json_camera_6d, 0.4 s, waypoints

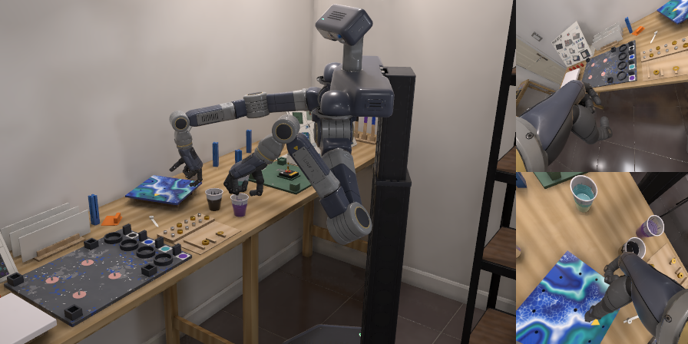R -278 20 2251, -45 73 52, 85 53 -1, 59, tips 15 -13 123, 21 42 63, 4 81 125, -10 37 59, -22 38 55. L -38 69 1638, 0 93 37, 99 4 -11, 15, tips 17 -26 107, 17 -68 108, 6 -44 74, -10 -40 66, -21 -39 60. Base. Camera 934, 0 -93 -36
{"right": {"position": [-0.278, 0.020, 2.251], "rotation": [0.283, -0.432, 0.857, 0.846, 0.532, -0.011], "gripper": 0.059, "thumb": [0.015, -0.013, 0.123], "index": [0.021, 0.042, 0.063], "middle": [0.004, 0.081, 0.125], "ring": [-0.010, 0.037, 0.059], "little": [-0.022, 0.038, 0.055]}, "left": {"position": [-0.038, 0.069, 1.638], "rotation": [0.119, -0.364, 0.924, 0.993, 0.044, -0.110], "gripper": 0.015, "thumb": [0.017, -0.026, 0.107], "index": [0.017, -0.068, 0.108], "middle": [0.006, -0.044, 0.074], "ring": [-0.010, -0.040, 0.066], "little": [-0.021, -0.039, 0.060]}, "base": [0.000, 0.000, 0.000]}

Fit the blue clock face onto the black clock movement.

{"right": {"position": [-0.272, 0.069, 2.273], "rotation": [0.285, -0.428, 0.858, 0.828, 0.560, 0.004], "gripper": 0.059, "thumb": [0.015, -0.013, 0.123], "index": [0.021, 0.042, 0.063], "middle": [0.004, 0.081, 0.125], "ring": [-0.010, 0.037, 0.059], "little": [-0.022, 0.038, 0.055]}, "left": {"position": [-0.038, 0.069, 1.638], "rotation": [0.119, -0.363, 0.924, 0.993, 0.044, -0.110], "gripper": 0.015, "thumb": [0.017, -0.026, 0.107], "index": [0.017, -0.068, 0.108], "middle": [0.006, -0.044, 0.073], "ring": [-0.010, -0.040, 0.066], "little": [-0.021, -0.039, 0.060]}, "base": [0.000, 0.000, 0.000]}
